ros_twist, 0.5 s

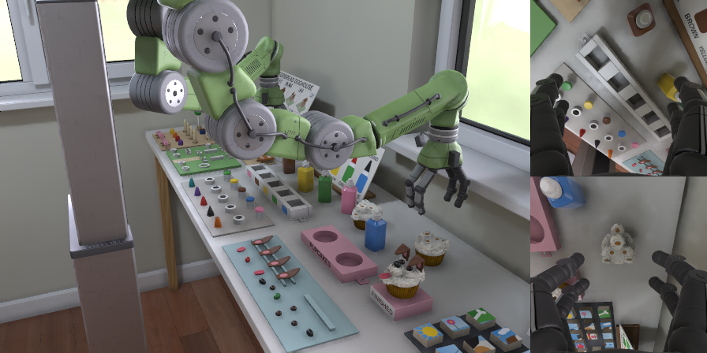R 601 -160 146, 0 0 -100, 100 -2 0, 80, tips 18 -48 146, 18 48 147, -18 48 147, -18 -48 147. L 437 454 162, 0 0 -100, 76 -65 0, 126, tips 18 74 147, 18 -74 147, -18 -74 147, -18 74 147. Base. Camera -118 -1010 639, 32 87 -37, 94 -35 -2

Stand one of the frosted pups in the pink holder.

right_twist: {linear: {x: -0.002, y: -0.003, z: -0.127}, angular: {x: 0.00, y: 0.00, z: 0.00}}
right_gripper: {position: 0.080}
right_thumb: {thumb_x: 0.000, thumb_y: 0.000, thumb_z: 0.000}
right_index: {index_x: 0.000, index_y: 0.000, index_z: 0.000}
right_middle: {middle_x: 0.000, middle_y: 0.000, middle_z: 0.000}
right_ring: {ring_x: 0.000, ring_y: 0.000, ring_z: 0.000}
left_twist: {linear: {x: 0.001, y: 0.000, z: 0.000}, angular: {x: 0.00, y: 0.00, z: 0.00}}
left_gripper: {position: 0.126}
left_thumb: {thumb_x: 0.000, thumb_y: 0.000, thumb_z: 0.000}
left_index: {index_x: 0.000, index_y: 0.000, index_z: 0.000}
left_middle: {middle_x: 0.000, middle_y: 0.000, middle_z: 0.000}
left_ring: {ring_x: 0.000, ring_y: 0.000, ring_z: 0.000}
cmd_vel: {linear: {x: 0.000, y: 0.000}, angular: {z: 0.000}}
